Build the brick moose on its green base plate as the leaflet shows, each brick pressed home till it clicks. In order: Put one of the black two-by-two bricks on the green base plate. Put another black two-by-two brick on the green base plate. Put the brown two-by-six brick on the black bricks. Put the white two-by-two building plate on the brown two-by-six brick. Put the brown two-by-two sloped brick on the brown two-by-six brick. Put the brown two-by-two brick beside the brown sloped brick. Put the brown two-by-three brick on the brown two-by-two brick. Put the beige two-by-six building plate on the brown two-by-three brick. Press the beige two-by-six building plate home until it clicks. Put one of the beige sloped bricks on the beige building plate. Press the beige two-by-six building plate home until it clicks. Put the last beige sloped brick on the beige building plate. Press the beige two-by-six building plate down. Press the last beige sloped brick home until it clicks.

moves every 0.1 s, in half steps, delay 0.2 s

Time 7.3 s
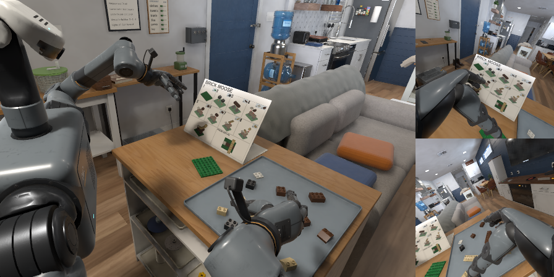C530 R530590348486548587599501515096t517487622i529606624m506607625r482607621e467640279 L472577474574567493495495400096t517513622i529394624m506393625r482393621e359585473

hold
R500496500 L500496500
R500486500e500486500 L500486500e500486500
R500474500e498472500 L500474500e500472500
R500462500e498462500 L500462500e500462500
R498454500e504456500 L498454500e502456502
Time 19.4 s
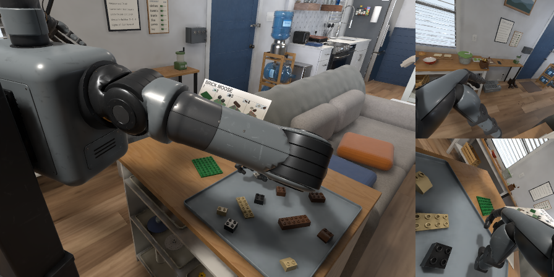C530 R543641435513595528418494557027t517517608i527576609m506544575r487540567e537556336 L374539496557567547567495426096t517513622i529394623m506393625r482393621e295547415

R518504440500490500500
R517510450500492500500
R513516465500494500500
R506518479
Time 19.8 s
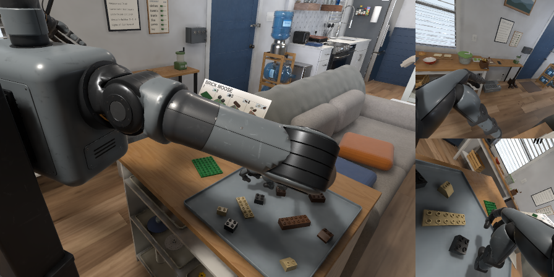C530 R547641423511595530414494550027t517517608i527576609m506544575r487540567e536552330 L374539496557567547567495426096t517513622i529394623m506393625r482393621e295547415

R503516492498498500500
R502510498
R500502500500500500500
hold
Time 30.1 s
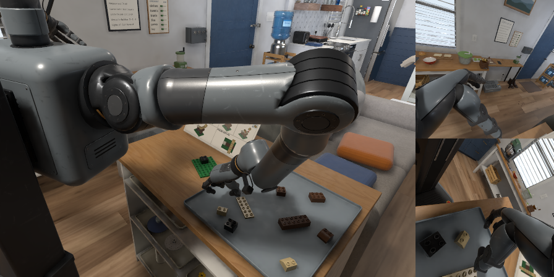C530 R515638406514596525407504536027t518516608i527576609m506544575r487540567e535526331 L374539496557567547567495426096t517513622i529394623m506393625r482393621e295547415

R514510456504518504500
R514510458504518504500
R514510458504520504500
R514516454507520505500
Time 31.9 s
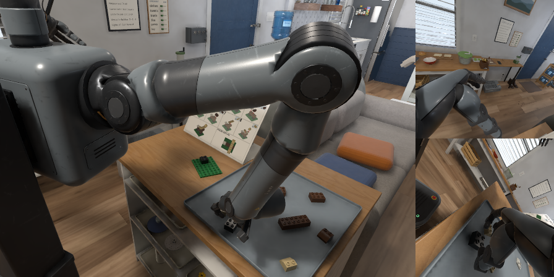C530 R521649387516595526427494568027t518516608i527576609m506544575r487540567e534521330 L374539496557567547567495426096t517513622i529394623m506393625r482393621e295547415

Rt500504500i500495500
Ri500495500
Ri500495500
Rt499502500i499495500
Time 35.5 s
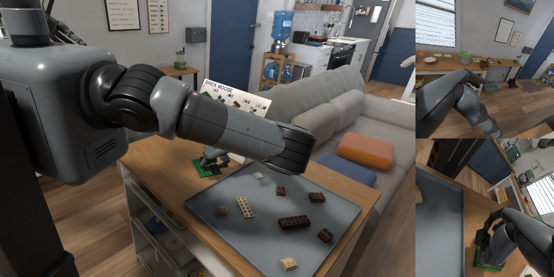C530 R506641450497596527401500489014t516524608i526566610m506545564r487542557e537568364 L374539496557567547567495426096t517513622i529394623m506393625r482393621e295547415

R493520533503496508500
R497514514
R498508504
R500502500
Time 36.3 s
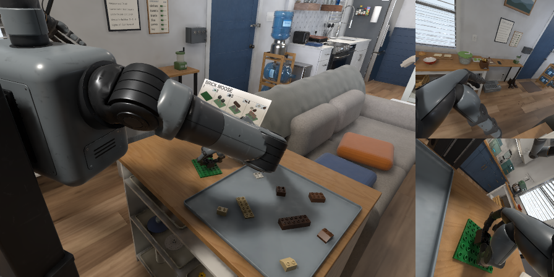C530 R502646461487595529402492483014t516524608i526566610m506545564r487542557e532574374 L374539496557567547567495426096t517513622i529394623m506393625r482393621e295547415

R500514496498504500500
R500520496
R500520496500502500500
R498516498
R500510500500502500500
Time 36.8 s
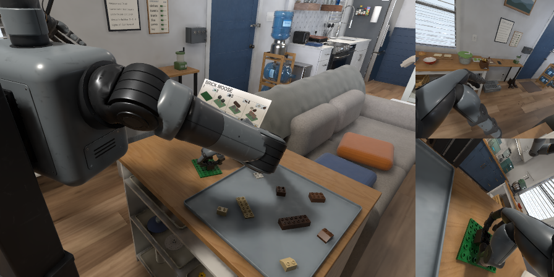C530 R502649461488595529401492485014t518524608i526566610m506545563r486543556e531576374 L374539496557567547567495426096t517513622i529394623m506393625r482393621e295547415

hold
hold
hold
hold
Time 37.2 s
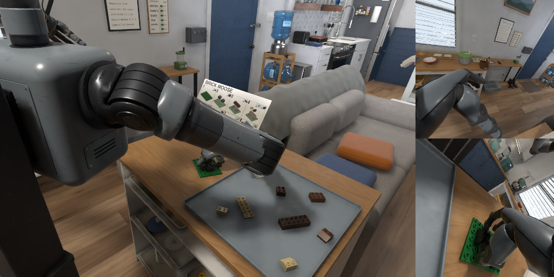C530 R502650461488595529401492486014t517524608i526566610m506545563r486543556e531576374 L374539496557567547567495426096t517513622i529394623m506393625r482393621e295547415

hold
R500502500
R498502500
hold
R498502500
R498506500
R498510500
R498512500
R498516500
R498518500
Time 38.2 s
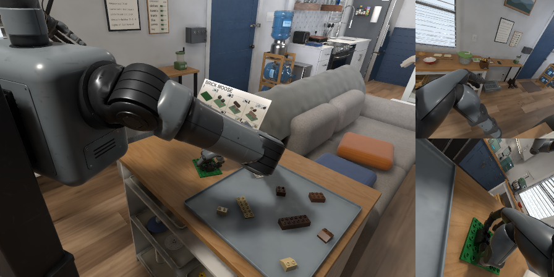C530 R502651461488595529401492486014t517524608i526566610m506545563r486543556e531577374 L374539496557567547567495426096t517513622i529394623m506393625r482393621e295547415

R498516500
hold
R498516500498498500500
hold
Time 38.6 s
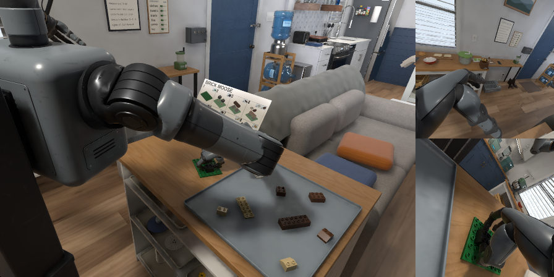C530 R502651461488595529401492486014t517524608i526566610m506545563r486543556e531577374 L374539495557567547567495426096t517513622i529394623m506393625r482393621e295547415

hold
R498512500
R498508500t503517494i499482490
R498504500t501506498i499493497
R498502500t500499500i500501500
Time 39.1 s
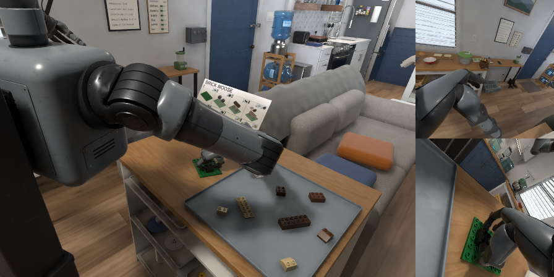C530 R502651461488595528401492485014t518524608i526566610m506545563r486543556e531577374 L374539496557567547567495426096t517513622i529394623m506393625r482393621e295547415

Rt500498500
Rt500497500i500502500
R498498500t500497500i500502500
R498492500t500494500i501507500m500500502r500499502
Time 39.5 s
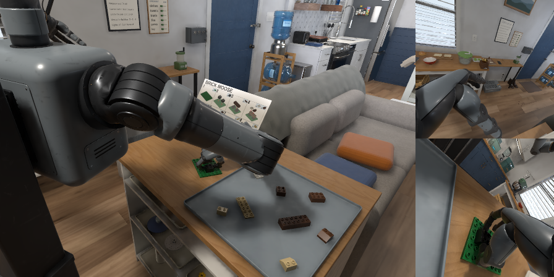C530 R502652461488595528401492485017t517522608i526568610m506545563r486543556e531577374 L374539496557567547567495426096t517513622i529394623m506393625r482393621e295547415

R500482500t500492500i501508499m500500506r500499505
R502474500t500495500m500499508r500499505
R506470495500504500500t500499500m500499507r500499505
R511468487498510498500m500500505r500499505
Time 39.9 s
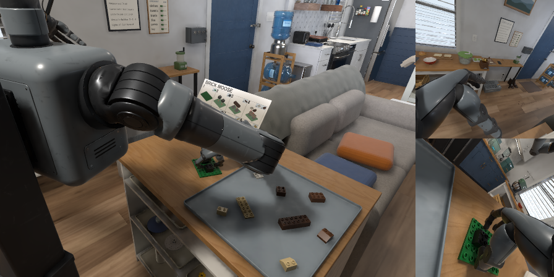C530 R502649461488595528401492485027t517516608i526575609m506544567r487542559e531576374 L374539496557567547567495426096t517513622i529394623m506393625r482393621e295547415

R527468471495520494500m500500504r500499505
R544472455495532492500r500499504
R564478435495546490500
R576482420495558490500
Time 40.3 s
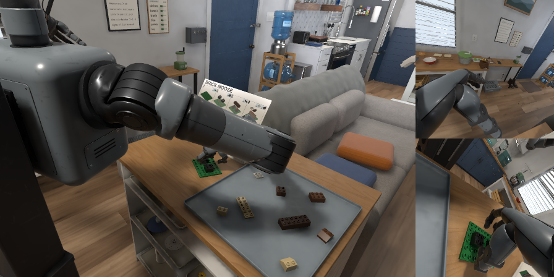C530 R508642455496596527400496500027t517516607i527576609m506544574r487541566e536569364 L374539496557567547567495426096t517513622i529394623m506393625r482393621e295547415

R586484411497562492500
R588486411501562494500
R590490411504564498500
R586494413504562500500e484414423
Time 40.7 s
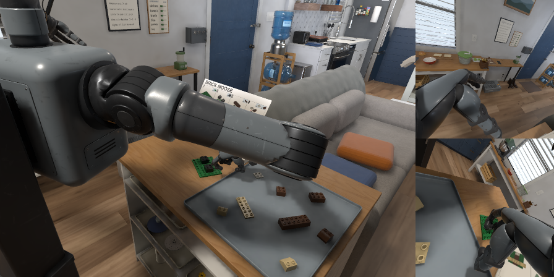C530 R524638439512597523408502539027t517516607i527576609m506544575r487540567e539558346 L374539496557567547567495426096t517513622i529394623m506393625r482393621e295547415

R579500422504554502500e483426445 Le500500500
R572502433504546504500
R566504437504544504500
R568506435502546502500
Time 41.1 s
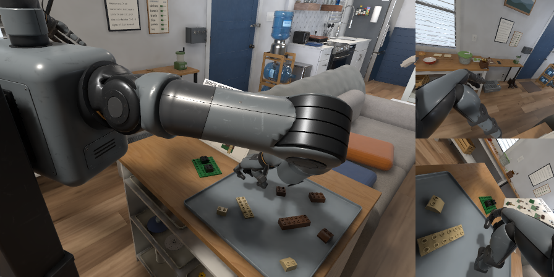C530 R544637419520596518436499577027t517516607i527576609m506544575r487540567e535537327 L374539496557567547567495426096t517513622i529394623m506393625r482393621e295547415

R571508431504548500500
R575510428504550498500
R581514422506554497500
R573518428506548495500
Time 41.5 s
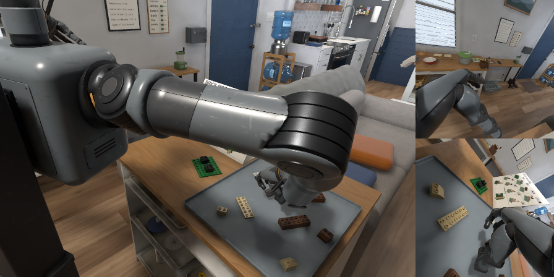C530 R557638407524596513463497593027t517516607i527576609m506544575r487540567e531536318 L374539496557567547567495426096t517513622i529394623m506393625r482393621e295547415

R555524444504538496500
R535524466502524496500
R517520484502512496500
R508514495
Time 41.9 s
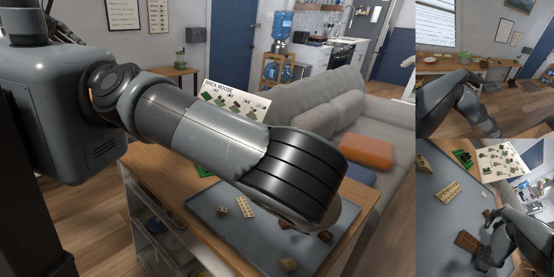C530 R571643392529595507496494600027t517516607i527576609m506544575r487540567e523544307 L374539496557567547567495426096t517513622i529394623m506393625r482393621e295547415

hold
R498500500500500500500
R498500500
hold
R500500500
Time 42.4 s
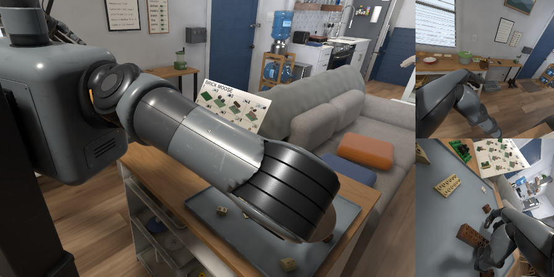C530 R572645392531595507497494600027t517516607i527576609m506544575r487540567e522547306 L374539496557567547567495426096t517513622i529394623m506393625r482393621e295547415

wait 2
R500508502
R503516506
R505524508500502500500
R502530504t500503500i500497500
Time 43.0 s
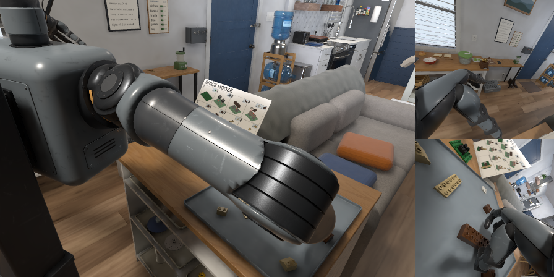C530 R572646392531595507497494600027t517516607i527576609m506544575r487540567e522547306 L374539496557567547567495426096t517513622i529394623m506393625r482393621e295547415

R500526502t500505500i500495500
R500518500
R500510500t500504500i500495500
Ri500495500
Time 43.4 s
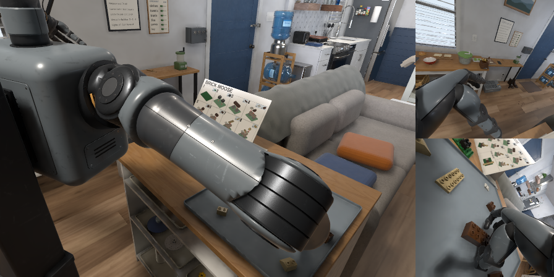C530 R573651393531595507498494600022t517519608i526573609m506544575r487540567e523552308 L374539496557567547567495426096t517513622i529394623m506393625r482393621e295547415

Ri500495500
Rt500502500i500495500
Ri500500501
Rt500507498i499493497m500500499r500500499
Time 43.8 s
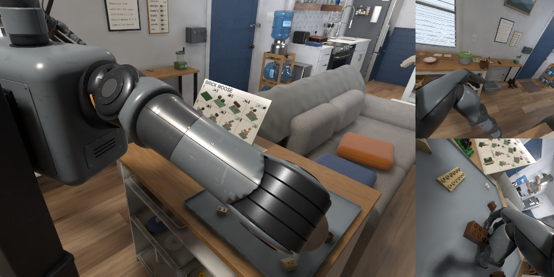C530 R573652393531595507498494600017t517522608i526567609m506544575r487540567e523554308 L374539496557567547567495426096t517513622i529394623m506393625r482393621e295547415

Rt501515495i499486493m500500497r500500497
Rt502521492i498480488
R500500500m500500497r500500497
Rt503522491i498478488m500500497r500500497
Rt504522491m500500497r500500497
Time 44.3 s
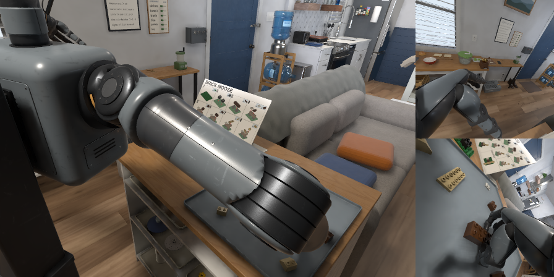C530 R573652393531595507498494600014t516524607i526567609m506544572r487540564e523554308 L374539496557567547567495426096t517513622i529394623m506393625r482393621e295547415

R500494500m500500497r500500497
R500486500i498478487m500500497r500500497
R500476500
R496468502500498502500m500500497r500501497
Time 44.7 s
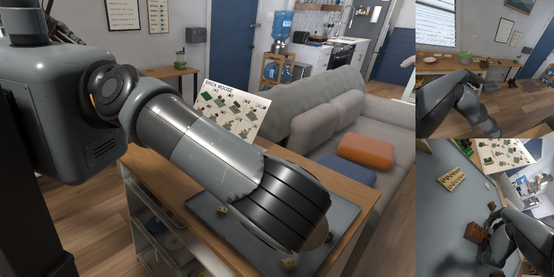C530 R573652393531595507498494600014t516525608i526566610m506544569r487540561e523553308 L374539496557567547567495426096t517513622i529394623m506393625r482393621e295547415

R487462511498492502500
R475462527498484502500
R458466546496472502500m500501498r500501499
R442472562496460504500
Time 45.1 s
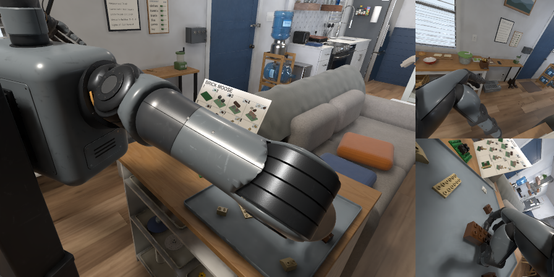C530 R572645394530595507496494600014t516525608i526566610m506544565r487541558e524546308 L374539496557567547567495426096t517513622i529394623m506393625r482393621e295547415

R425478578496450504500
R416484587496444502500e536484563
R418486587496446498500e532504557
R424488580498448496500e527520550
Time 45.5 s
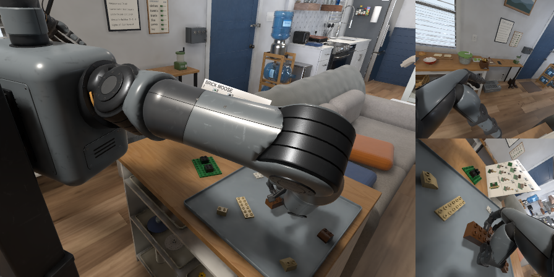C530 R557639409524596513463496593014t516525608i526566610m506545564r487542557e532537320 L374539496557567547567495426096t517513622i529394623m506393625r482393621e295548415

R422490582498446498500e523546550 Le500498498
R416494587496444498500e522568560
R413496591496442496500
R413498593496442498500
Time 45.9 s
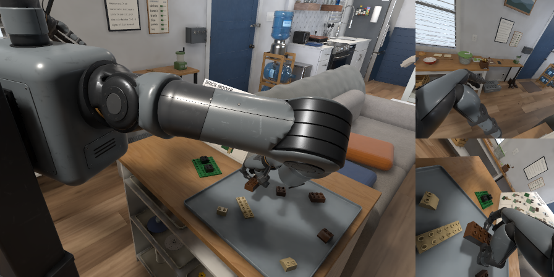C530 R541636425521596520433499574014t516525608i526566610m506545564r487542557e536542328 L374539496557567547567495426096t517513622i529394623m506393625r482393621e295547415

R413500595496440502500
R413502593499440506500
R414506589501442508500
R420512586503444510500
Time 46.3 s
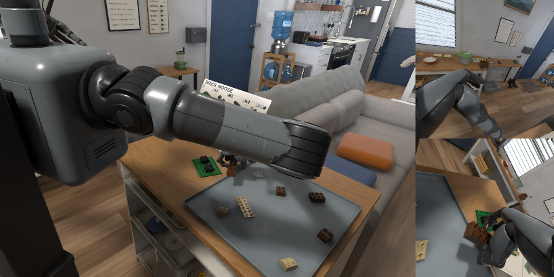C530 R522636445512596524408502538014t516525608i526566610m506545564r487542557e539558347 L374539496557567547567495426096t517513622i529394623m506393625r482393621e295548415

R431514573505452512500
R447518555505462512500
R467518533505476508500
R484514518502490502500
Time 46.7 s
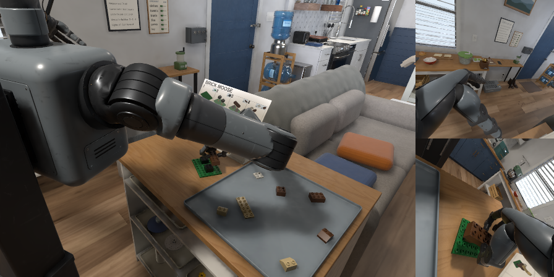C530 R505639464494596527400495497014t516525608i526566610m506545564r487542557e534571372 L374539496557567547567495426096t517513622i529394623m506393625r482393621e295548415

R494510505502498500500
hold
hold
R502498502500500500500
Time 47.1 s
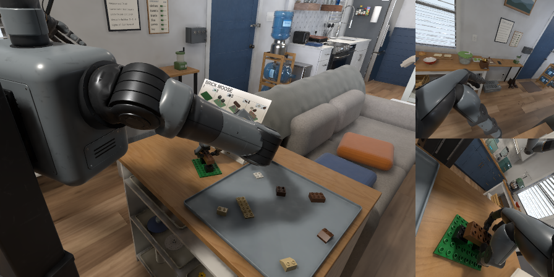C530 R499642468488595528401492485014t516525608i526566610m506545564r487542557e530575380 L374539496557567547567495426096t517513622i529394623m506393625r482393621e295548415

R500500500t505522491i498477486r500501500
R500500500
hold
hold
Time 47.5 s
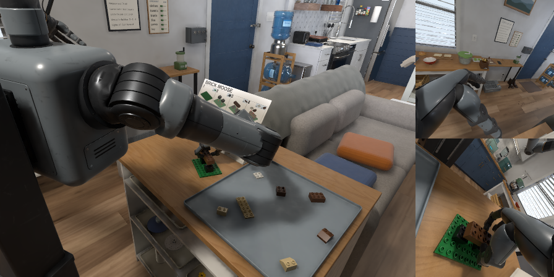C530 R500642469488595529401491485014t516525608i526566610m506545564r487542557e530575380 L374539496557567547567495426096t517513622i529394623m506393625r482393621e295548415

R498506498498502500500
R498512496498506500500
R498516496498506500500
R500516498
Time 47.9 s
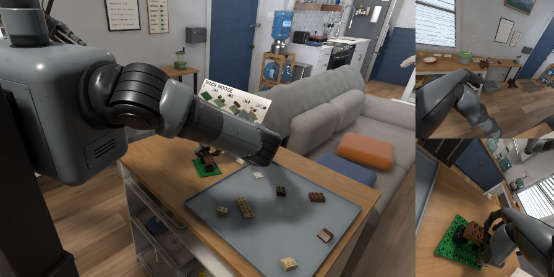C530 R500642468488595528401491486014t517525608i526566610m506545564r486543557e530575380 L374539496557567547567495426096t517513622i529394623m506393625r482393621e295548415

R500512498
R500508500
hold
hold
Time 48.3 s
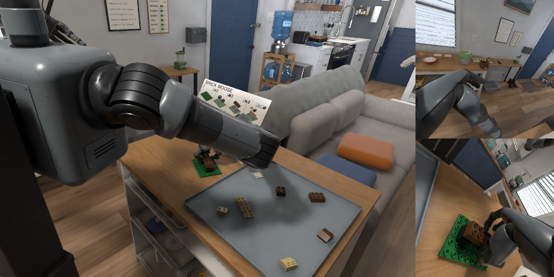C530 R499646468488595528401491489014t517525608i526566610m506545564r486543557e530576379 L374539496557567547567495426096t517513622i529394623m506393625r482393621e295548415

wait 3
R500500500
R500498500
R500498500500498500500
R500498500500496500500
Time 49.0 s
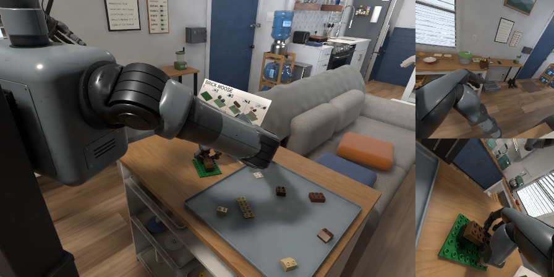C530 R499646468488595528401491489014t517525608i526566610m506545564r486543557e530576379 L374539496557567547567495426096t517513622i529394623m506393625r482393621e295548415

R498502498500496500500
R498504498
R500504500
hold
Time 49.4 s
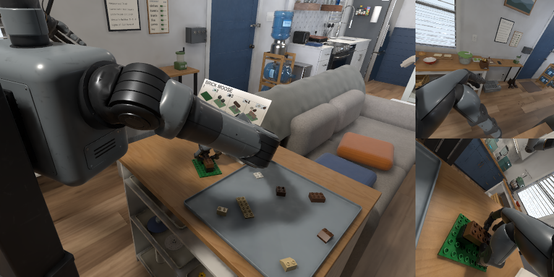C530 R499646468488595527401491486014t517525608i526566610m506545564r486543557e530576380 L374539496557567547567495426096t517513622i529394623m506393625r482393621e295548415

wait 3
R502506500
R502510500
R502514500
R502518500
R502520500
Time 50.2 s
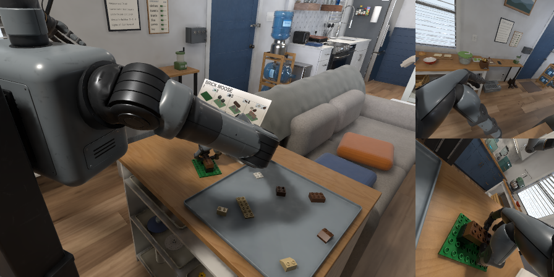C530 R499646468488595528401491486014t517525608i526566609m506545564r486543557e529576380 L374539496557567547567495426096t517513622i529394623m506393625r482393621e295548415

R502524500
R502528500
R502528500
R502524500t503522491i498478488
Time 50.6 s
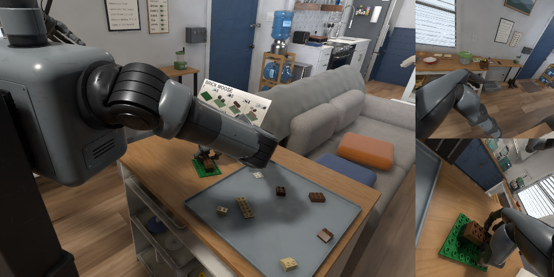C530 R499646468488595528401491486014t517524607i526566609m506545564r486543557e529577381 L374539495557567548567495426096t517513622i529394623m506393625r482393621e295548415

hold
R502524500
hold
hold
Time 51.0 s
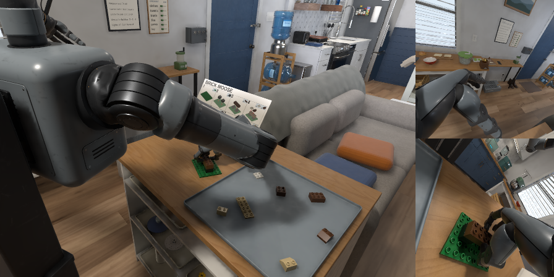C530 R499647468488595528401491486014t516525607i526567609m506545564r486543557e529577381 L374539495557567548567495426096t517513622i529394623m506393625r482393621e295548415

R502516500
R502510500t503517494i498483491
R502506500t501506499i499494498
R500504500t500499500i500501500
Rt500498500
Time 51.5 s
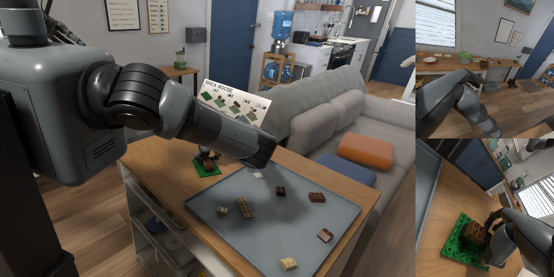C530 R499647468488595528401491486014t515525607i526567609m506545564r486543557e529577380 L374539496557567547567495426096t517513622i529394623m506393625r482393621e295548415

R500504500t500497500i500502500
R500498500t500497500i500502500
R500490500t500494501i500507500m500500502r500499501
R500480500t501493501i501508500m500499506r500499505
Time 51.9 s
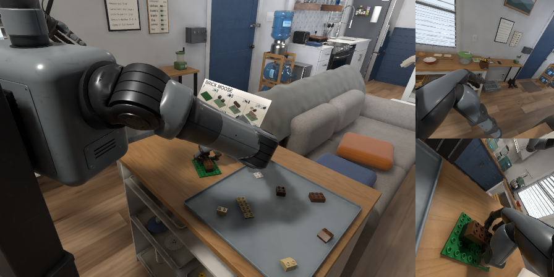C530 R499648468488595527401491486017t515523607i526569609m506545564r486543557e529577380 L374539496557567547567495426096t517513622i529394623m506393625r482393621e295548415

R502474500t502496500m500500506r500497507
R508470499498506500500i500502500m500500506r500498507
R516468496498514500500t501500500m500500506r500499505
R533474491496528498500r500500503
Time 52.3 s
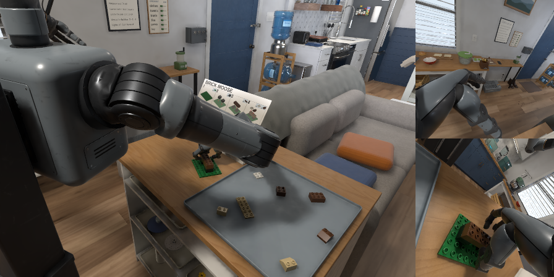C530 R499644468488595527401491486027t516517608i527576609m506544568r487541561e530575380 L374539496557567547567495426096t517513622i529394623m506393625r482393621e295548415

R549480485494544499500r500500502
R568488479494560501500
R584494476494572501500m500500501
R590498473494578505500
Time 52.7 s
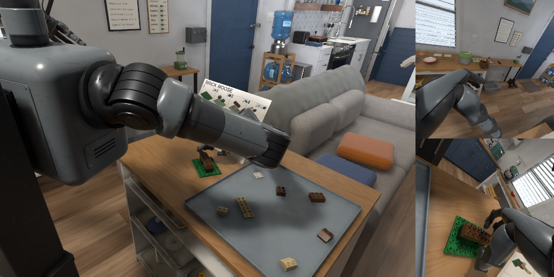C530 R508638466496597526401492514027t517517608i527576609m506544574r487540566e535570368 L374539496557567547567495426096t517513622i529394623m506393625r482393621e295548415

R592500473495580507500
R592504475493580511500
R592508477489580513500
R588518477485574514500
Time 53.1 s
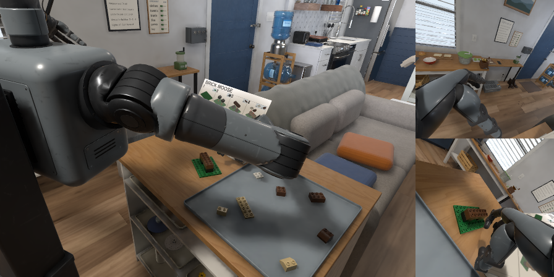C530 R528638460506598519426491567027t517517608i527576609m506544575r487540566e538564354 L374539496557567547567495426096t517513622i529394623m506393625r482393621e295548415

R580524480483568514500
R563528486485554512500
R547528489487538507500
R525526493492522503500
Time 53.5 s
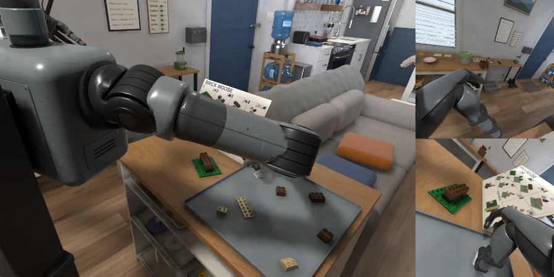C530 R545641455503600507467495594027t517517608i527576609m506544575r487540566e539560351 L374539496557567547567495426096t517513622i529394623m506393625r482393621e295548415

R510520497496510500500
R502510500
hold
hold
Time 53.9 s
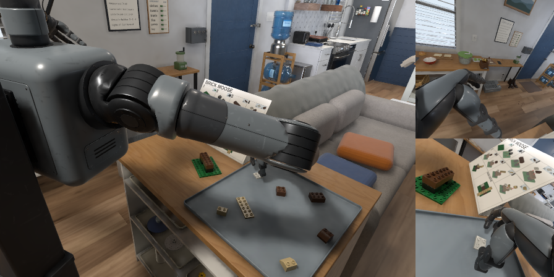C530 R551647453500600500487500599027t517517608i527576609m506544575r487540566e540560354 L374539496557567547567495426096t517513622i529394623m506393625r482393621e295548415

hold
hold
R500510500
R502520500
R502530502
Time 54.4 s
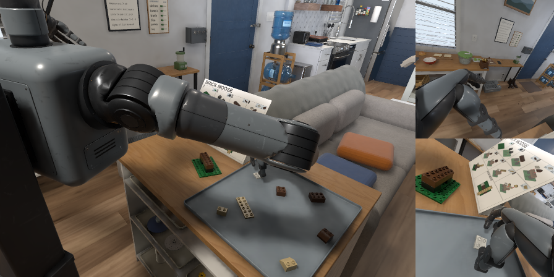C530 R552647453500600500487500599027t517517608i527576609m506544575r487540566e540560354 L374539496557567547567495426096t517513622i529394623m506393625r482393621e295548415

R502534502
R502530500
R502520500502502498500
hold
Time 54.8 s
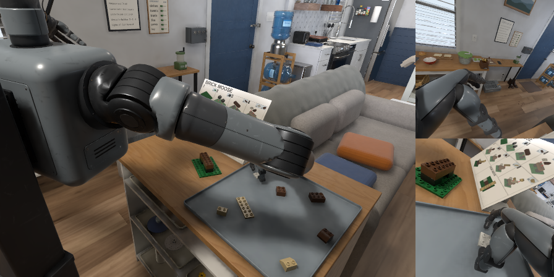C530 R552654454500600500486500599027t517517608i527576609m506544575r487540566e538564356 L374539496557567547567495426096t517513622i529394623m506393625r482393621e295548415

R500504498i500501500
hold
hold
Rt500505500i499495500
R500502500
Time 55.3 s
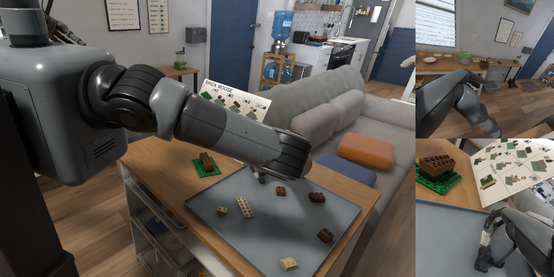C530 R552655454501600501487499599026t517517607i527576609m506544575r487540566e538566356 L374539496557567547567495426096t517513622i529394623m506393625r482393621e295548415

hold
Rt500503500i499495500
hold
Rt500502500i499496500
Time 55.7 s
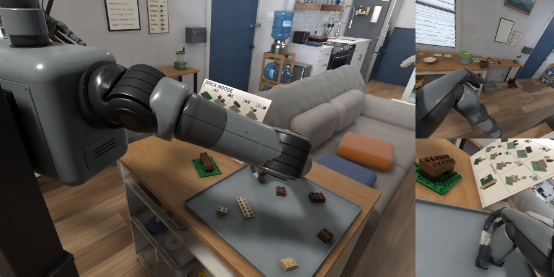C530 R552655454501600501487500599019t517521607i526570608m506544575r487540566e538566356 L374539496557567547567495426096t517513622i529394623m506393625r482393621e295548415

Rt500502500i499496500
Ri500500501
Rt501506498i500493497m500500499r500500499
Rt502515495i499486493m500500497r500500497
Rt503521492i499480489
Rm500500497r500500497
